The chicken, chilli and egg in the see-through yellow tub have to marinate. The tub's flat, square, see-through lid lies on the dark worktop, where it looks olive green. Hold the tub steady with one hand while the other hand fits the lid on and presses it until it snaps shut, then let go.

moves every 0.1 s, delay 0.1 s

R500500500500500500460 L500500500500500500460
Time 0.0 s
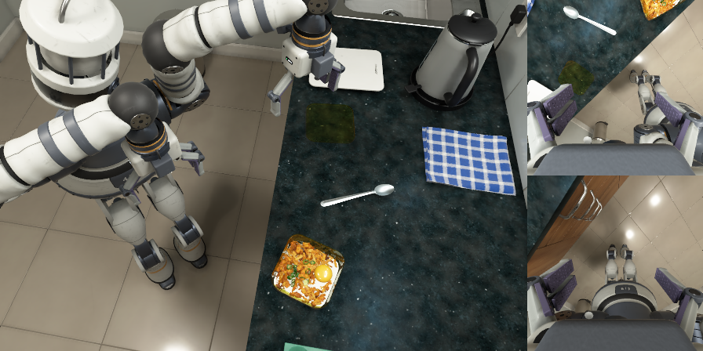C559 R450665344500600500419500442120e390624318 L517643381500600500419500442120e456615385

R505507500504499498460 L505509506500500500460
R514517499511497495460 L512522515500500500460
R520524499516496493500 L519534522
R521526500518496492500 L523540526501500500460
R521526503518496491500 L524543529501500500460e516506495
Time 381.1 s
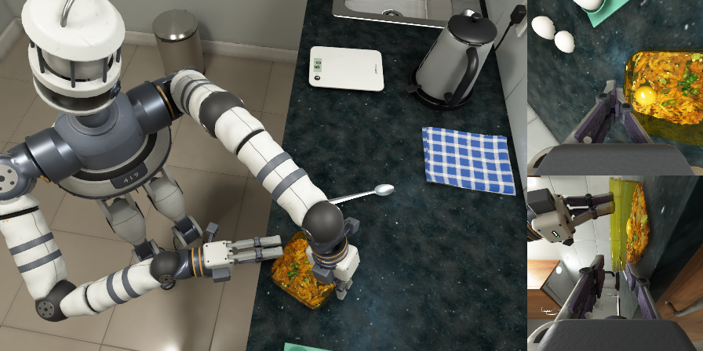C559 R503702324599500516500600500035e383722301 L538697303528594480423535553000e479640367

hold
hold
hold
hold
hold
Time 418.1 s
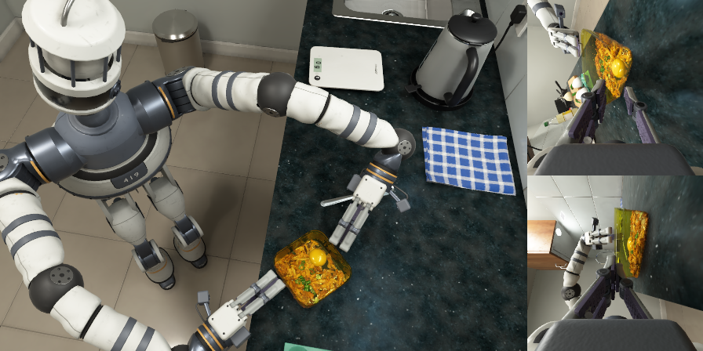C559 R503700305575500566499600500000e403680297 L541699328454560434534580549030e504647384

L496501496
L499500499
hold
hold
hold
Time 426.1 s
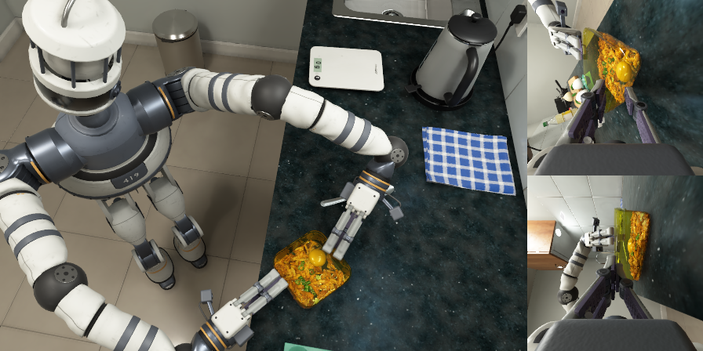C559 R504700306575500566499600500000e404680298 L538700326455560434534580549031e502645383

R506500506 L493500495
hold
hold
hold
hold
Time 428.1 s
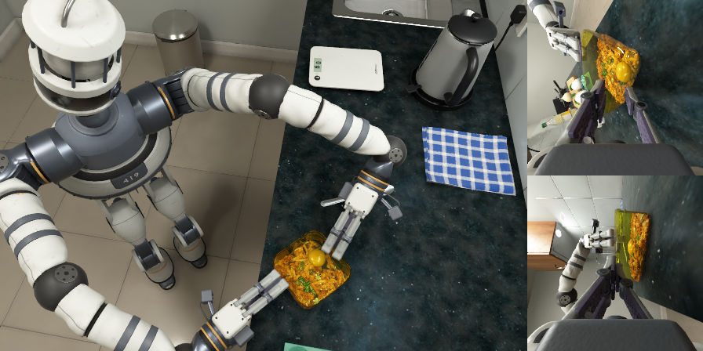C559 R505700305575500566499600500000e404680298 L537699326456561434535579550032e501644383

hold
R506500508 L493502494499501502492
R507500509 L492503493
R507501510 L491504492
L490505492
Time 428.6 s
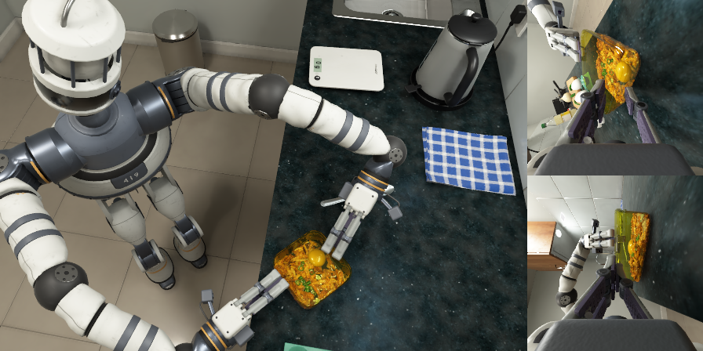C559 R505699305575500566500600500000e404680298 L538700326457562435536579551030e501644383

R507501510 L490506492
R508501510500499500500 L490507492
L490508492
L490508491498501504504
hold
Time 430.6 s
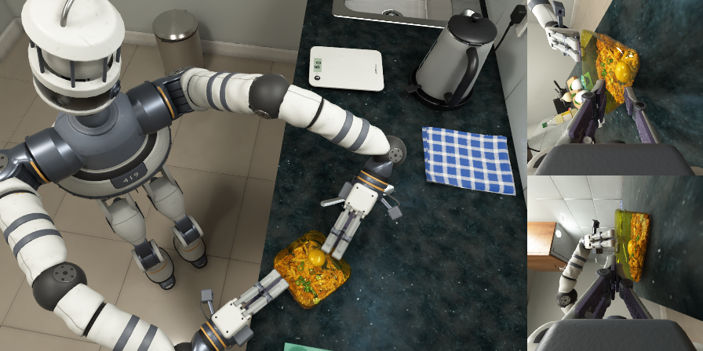C559 R505700305576501565500600500000e404680298 L537700326456561434535579550029e502644383

hold
hold
hold
hold
hold
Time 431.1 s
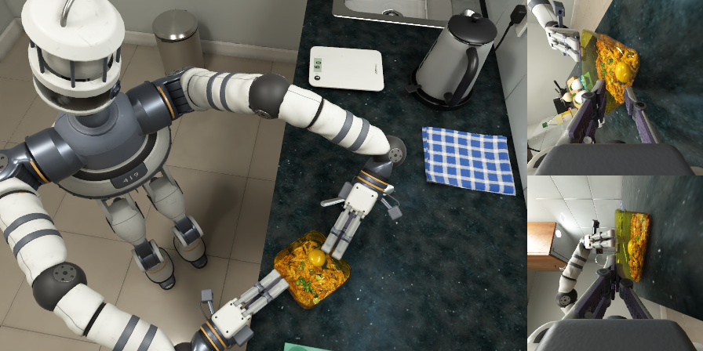C559 R505700305576501565500600500000e404680298 L537700326456561434535579550029e502644383

hold
hold
R509501512 L490507491499501503490
R510501513
R511501515 L490508491
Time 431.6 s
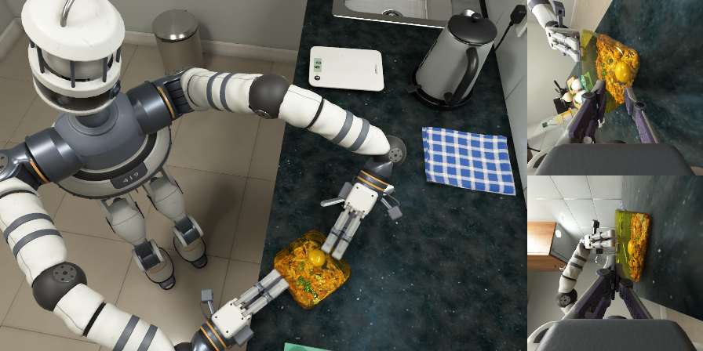C559 R505700305576501565500600499000e404680298 L537700326456561434535579550029e502644383

R512501515 L490509491
L490510491
R511503515
R511503515 L489510490500501502500
hold
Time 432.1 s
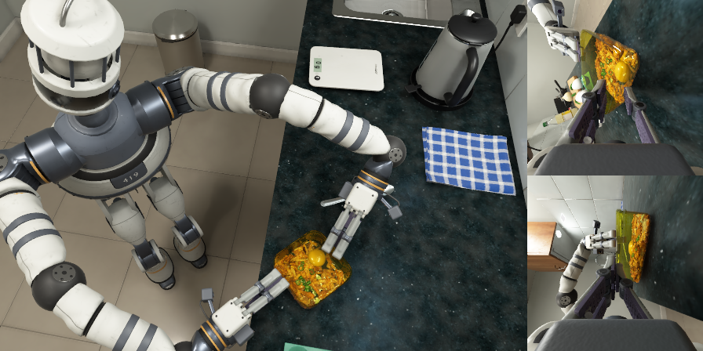C559 R505699306576501565500600499000e404679298 L538700326456560433535580549029e502645383

hold
hold
hold
hold
hold
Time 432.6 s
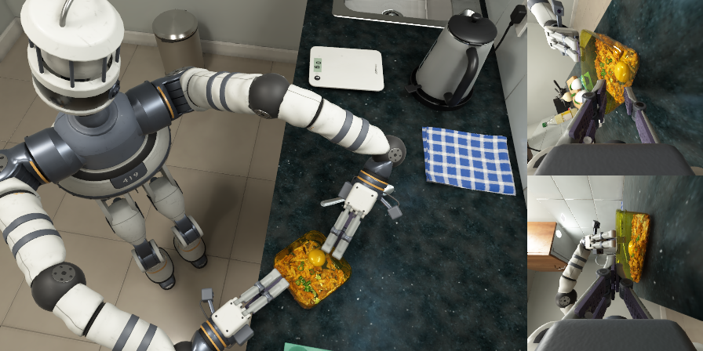C559 R505699306576500565500600499000e404680298 L538700326457561434535579550028e502644383

hold
hold
hold
hold
hold
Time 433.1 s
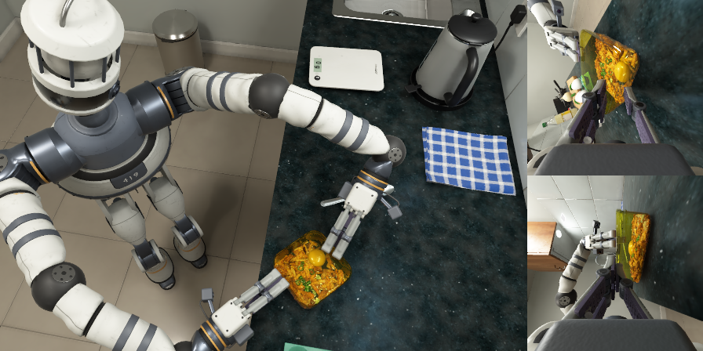C559 R505699306576500565500600499000e404680298 L538700326457561434535579550028e502644383

hold
hold
hold
hold
hold
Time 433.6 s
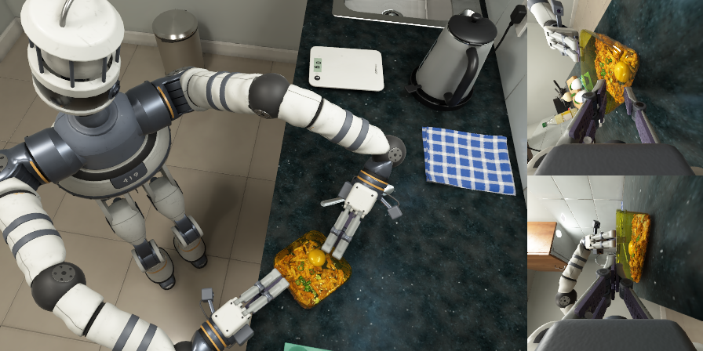C559 R505699306576500565500600499000e404679298 L538700326457561434535579550028e502644383

hold
hold
hold
hold
hold
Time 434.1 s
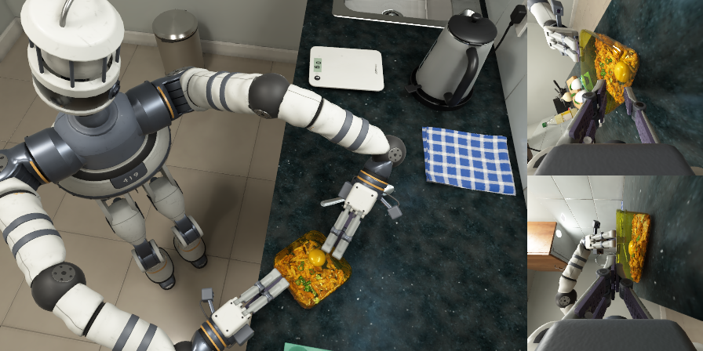C559 R505699306576500565500600499000e404679298 L538700326457561434535579550028e502644383

hold
hold
hold
hold
hold
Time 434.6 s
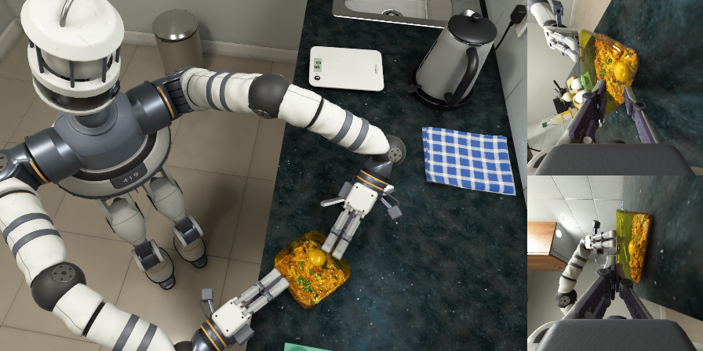C559 R505699306576500565500600499000e404679298 L538700326457561434535579550028e502644383

hold
hold
hold
hold
hold
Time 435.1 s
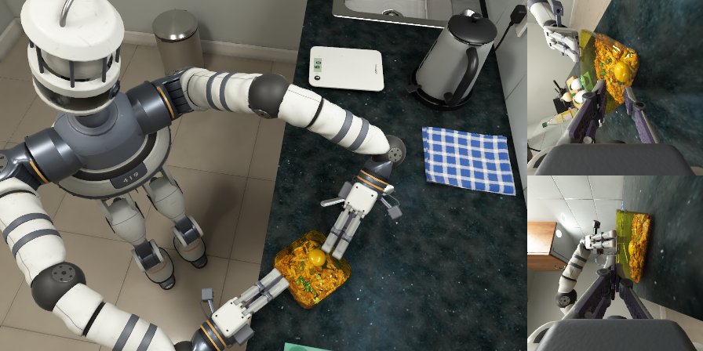C559 R505699306576500565500600499000e404679298 L538700326457561434535579550028e502644383

hold
hold
hold
hold
hold
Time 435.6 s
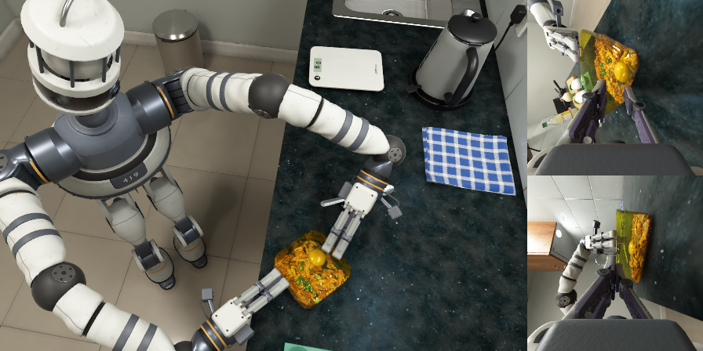C559 R505699306576500565500600499000e404679298 L538700326457561434536579550028e501644383

hold
hold
hold
hold
hold
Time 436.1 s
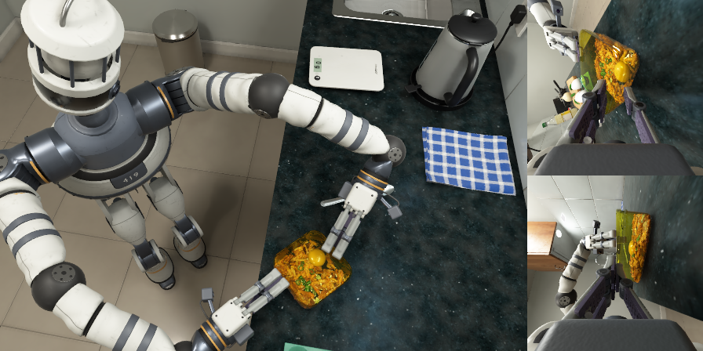C559 R505699306576500565500600499000e404679298 L538700326457561434536579550028e501644383

hold
hold
hold
hold
hold
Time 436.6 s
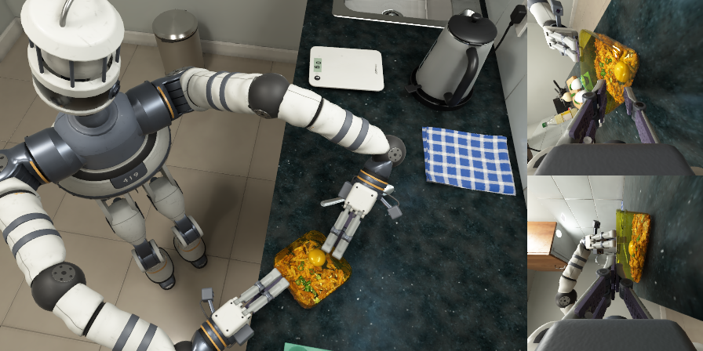C559 R505699306576500565500600499000e404679298 L538700326457561434536579550028e501644383

hold
hold
hold
hold
hold
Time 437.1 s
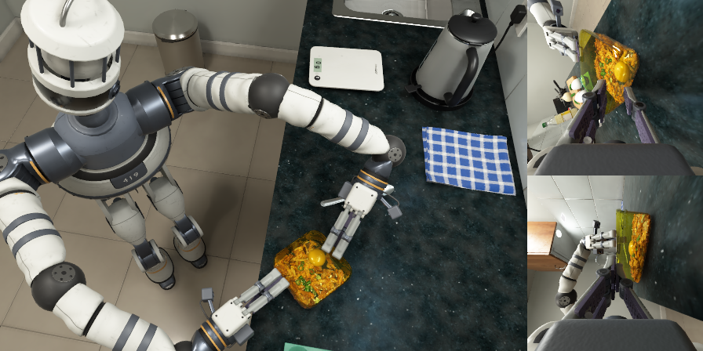C559 R505699306576500565500600499000e404679298 L538700326457561434536579550028e501644383

hold
hold
hold
hold
hold
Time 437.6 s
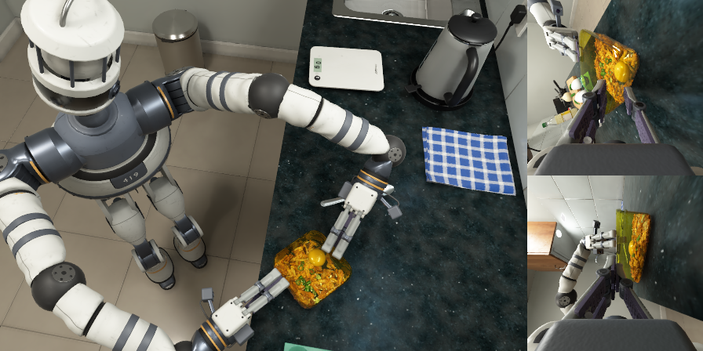C559 R505699306576500565500600499000e404679298 L538700326457561434536579550028e501644383

hold
hold
hold
hold
hold
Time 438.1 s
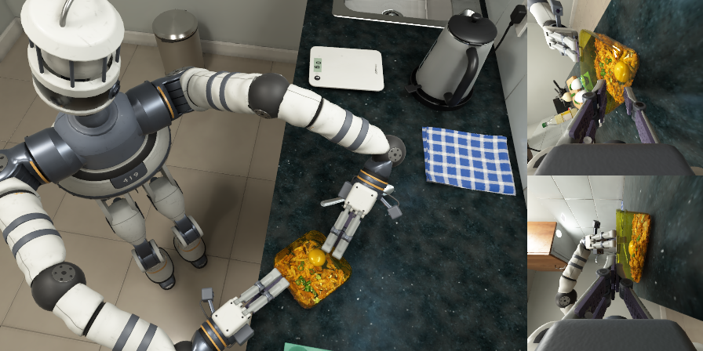C559 R505699306576500565500600499000e404679298 L538700326457561434536579550028e501644383

hold
hold
hold
hold
hold
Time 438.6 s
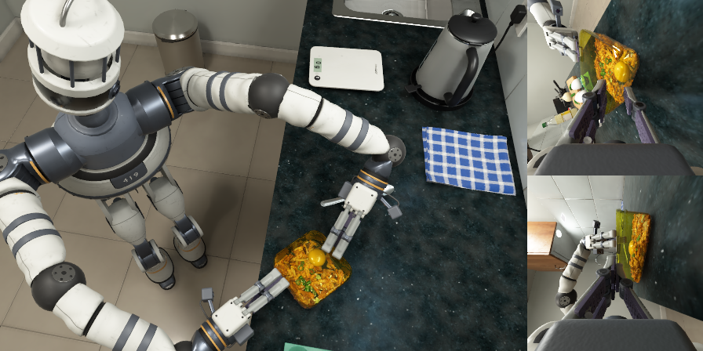C559 R505699306576500565500600499000e404679298 L538700326457561434536579550028e501644383

hold
hold
hold
hold
hold
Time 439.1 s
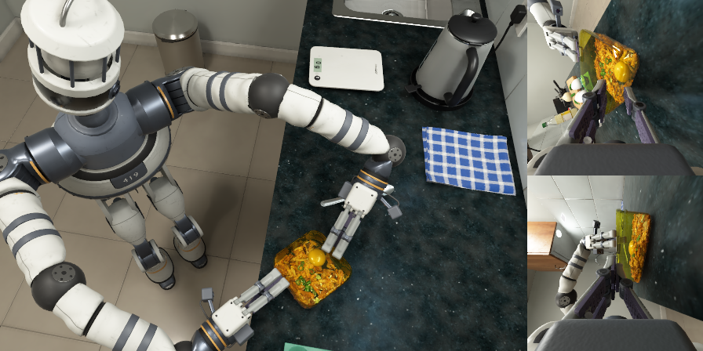C559 R505699306576500565500600499000e404679298 L538700326457561434536579550028e501644383

hold
hold
hold
hold
hold
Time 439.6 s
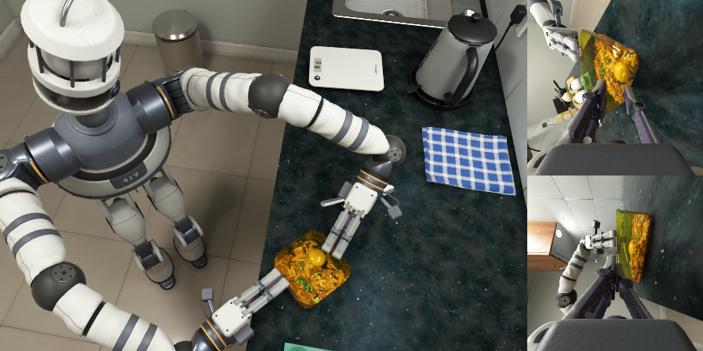C559 R505699306576500565500600499000e404679298 L538700326457561434536579550028e501644383

hold
L489510490500499505500
L489510490502498507500
L489511490503496509500
L489511490504495510500
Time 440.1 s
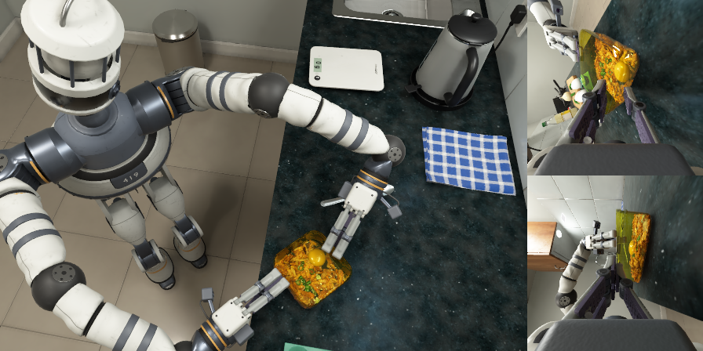C559 R505699306576500565500600499000e404679298 L538700326457561434534579551028e501644383

L489510489503496510485
L488510489502497508500
L488510490502498507500
hold
hold
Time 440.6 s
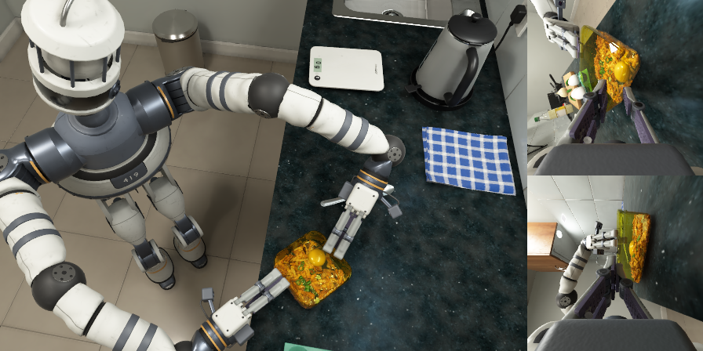C559 R505699306576500565500600500000e404679298 L538700326458562434528579555025e501644383

L488509489
hold
hold
hold
hold
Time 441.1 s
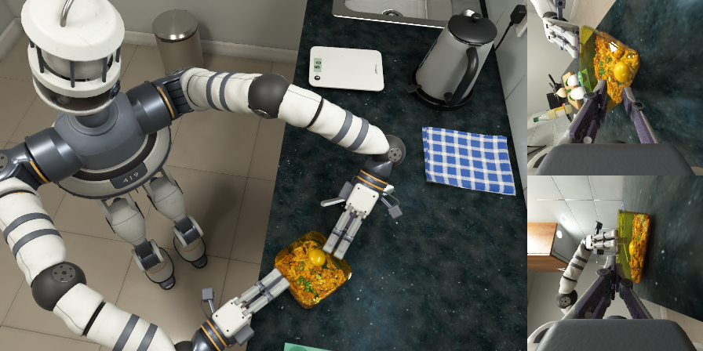C559 R505699306576500565500600500000e404679298 L538700326458562434528579555025e501644383

hold
hold
hold
hold
hold
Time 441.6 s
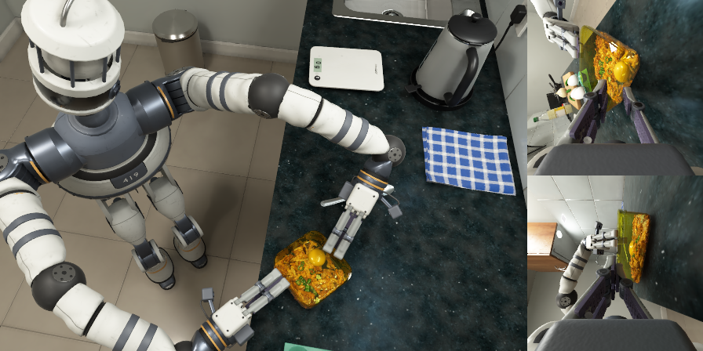C559 R505699306576500565500600500000e404679298 L538700326458562434528579555025e501644383

hold
hold
hold
hold
hold
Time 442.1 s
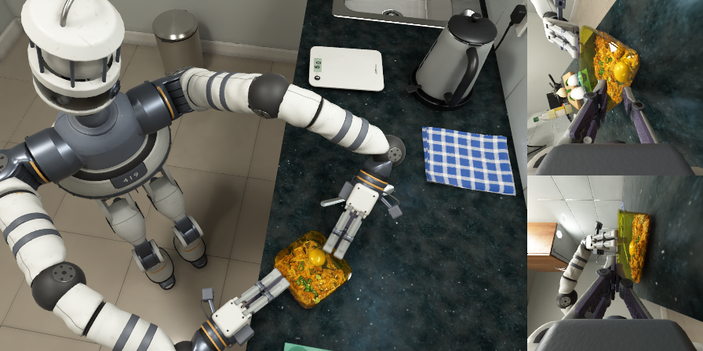C559 R505699306576500565500600500000e404679298 L538700326458562434528579555025e501644383

hold
hold
hold
hold
hold
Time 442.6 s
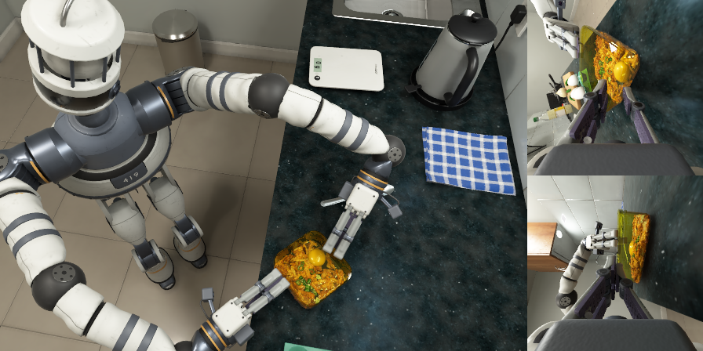C559 R505699306576500565500600500000e404679298 L538700326458562434528579555025e501644383

hold
R508504513 L490508491500501505510
R507504510 L491506492499502504507
R505504508 L493505494498502502500
R504503506 L495503495498503501500
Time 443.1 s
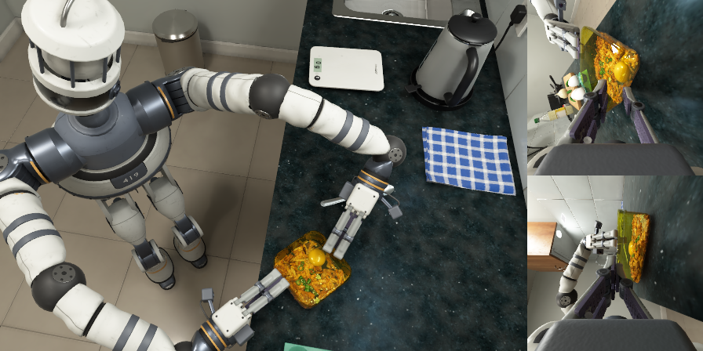C559 R505699305576500565500600499000e404680298 L538700326457561434529579554025e502644383

R503502504 L496502496498503501500
R502502502 L498502499498502500500
R501502501 L499501500498502500500
R499502500 L500501500498502500500
R497502498 L503500501499501500500
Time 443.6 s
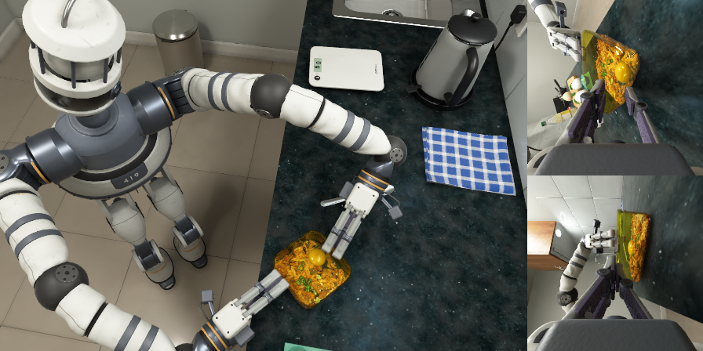C559 R505699305575501566500600500000e404680298 L538700326455560434533580550033e503645384

R493501496 L505498503
R488504492 L508497506
R485507490 L509498506
R490507493 L506500504
R496503498
